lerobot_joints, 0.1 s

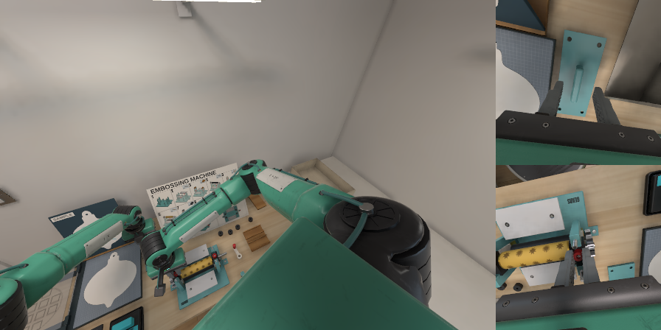R joints 61 21 -98 99 59 -77 102, 463 -18 115, 0 0 -100, 31 95 0, 13. L joints 71 0 -114 43 -86 59 30, 688 13 69, 1 0 -100, -28 -96 0, 47. Torso joints 865. Base. Camera 118 -59 843, 54 -52 -66, -69 -73 0
{"right_j1.pos": 60.9, "right_j2.pos": 20.6, "right_j3.pos": -98.2, "right_j4.pos": 98.9, "right_j5.pos": 59.3, "right_j6.pos": -77.4, "right_j7.pos": 102.1, "right_grip.pos": 12, "left_j1.pos": 70.8, "left_j2.pos": -0.1, "left_j3.pos": -114.2, "left_j4.pos": 42.9, "left_j5.pos": -86.3, "left_j6.pos": 59.1, "left_j7.pos": 30.1, "left_grip.pos": 42, "t1.pos": 864.5, "forward.pos": 0.0, "left.pos": 0.0, "turn_left.pos": 0.0}

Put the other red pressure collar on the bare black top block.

{"right_j1.pos": 60.9, "right_j2.pos": 20.5, "right_j3.pos": -98.2, "right_j4.pos": 98.7, "right_j5.pos": 59.4, "right_j6.pos": -77.3, "right_j7.pos": 102.0, "right_grip.pos": 23, "left_j1.pos": 70.2, "left_j2.pos": -0.5, "left_j3.pos": -114.2, "left_j4.pos": 41.8, "left_j5.pos": -86.3, "left_j6.pos": 58.9, "left_j7.pos": 29.5, "left_grip.pos": 25, "t1.pos": 864.3, "forward.pos": 0.0, "left.pos": -0.1, "turn_left.pos": 0.0}
